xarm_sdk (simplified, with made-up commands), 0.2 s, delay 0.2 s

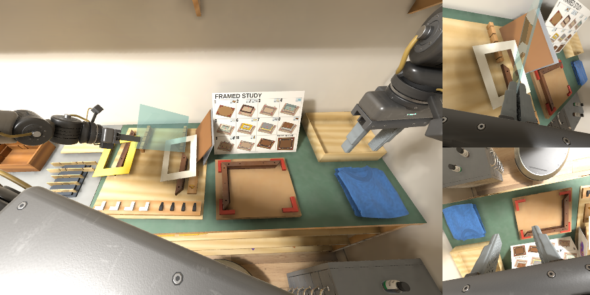R 450 -170 462, 0 0 -100, -42 91 0, 50. L 439 484 233, 58 -51 -64, -21 -85 48, 2. Base. Head 20 52. Camera 121 26 764, 58 21 -79, 34 -94 0
right.set_servo_cartesian([450.0, -170.1, 461.7, 180.0, -0.2, -155.3])
right.set_gripper_position(390)
left.set_servo_cartesian([439.4, 484.4, 232.6, 142.7, -36.9, 10.6])
left.set_gripper_position(18)
base.move(0.0, 0.0, 0.0)
head.move(19.9, 52.0)

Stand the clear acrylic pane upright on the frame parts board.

right.set_servo_cartesian([449.8, -169.9, 461.8, 180.0, -0.2, -155.3])
left.set_servo_cartesian([474.1, 510.6, 254.5, 160.5, -34.4, -16.1])
left.set_gripper_position(0)
